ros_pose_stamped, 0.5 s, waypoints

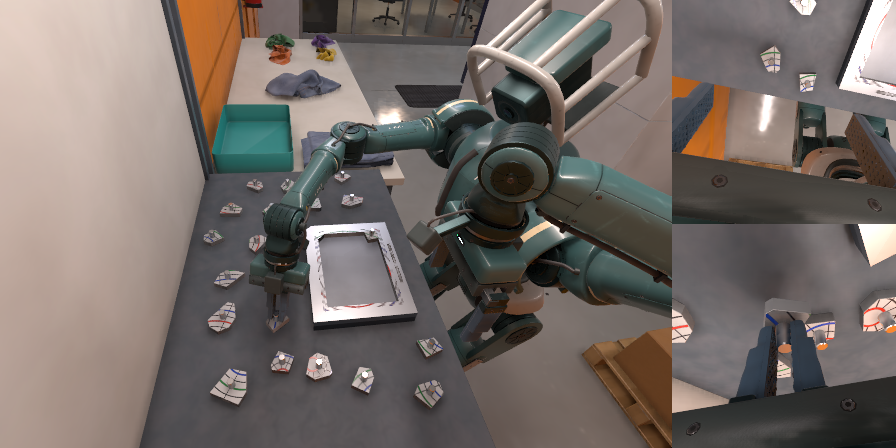R 537 154 75, 12 33 -94, -94 33 0, 13. L 285 304 324, 0 0 -100, 0 -100 0, 110. Base. Camera 502 551 693, -14 -72 -68, -99 13 6
right_pose: {position: {x: 0.5375, y: 0.1536, z: 0.0752}, orientation: {x: -0.570, y: 0.802, z: 0.102, w: 0.146}}
right_gripper: {position: 0.0126}
left_pose: {position: {x: 0.2853, y: 0.3039, z: 0.3244}, orientation: {x: 1.000, y: 0.000, z: 0.000, w: 0.001}}
left_gripper: {position: 0.1100}
base: {forward: 0.0000, left: 0.0000, turn_left: 0.000}

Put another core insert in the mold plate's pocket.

right_pose: {position: {x: 0.4623, y: 0.0884, z: 0.1142}, orientation: {x: -0.674, y: 0.717, z: 0.120, w: 0.131}}
right_gripper: {position: 0.0000}
left_pose: {position: {x: 0.2850, y: 0.3036, z: 0.3245}, orientation: {x: 1.000, y: 0.000, z: 0.002, w: -0.001}}
base: {forward: -0.0003, left: -0.0001, turn_left: 0.000}
